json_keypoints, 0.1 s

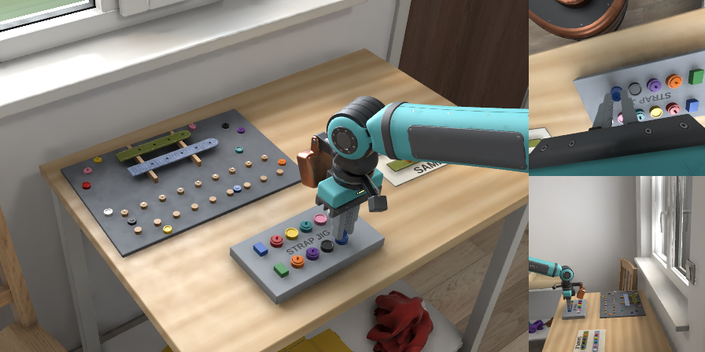R 476 -26 53, 1 0 -100, 30 95 0, 15. Base. Camera 91 809 923, 43 -64 -64, -81 -59 4
{"arm": {"points": [475.1, -26.0, 173.0, 470.4, -42.8, 53.0, 481.0, -9.2, 53.0]}, "base": [0.0, 0.0, 0.000]}

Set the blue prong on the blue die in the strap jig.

{"arm": {"points": [475.2, -26.4, 165.6, 473.0, -35.9, 45.6, 479.0, -16.8, 45.6]}, "base": [-0.2, -0.1, 0.000]}
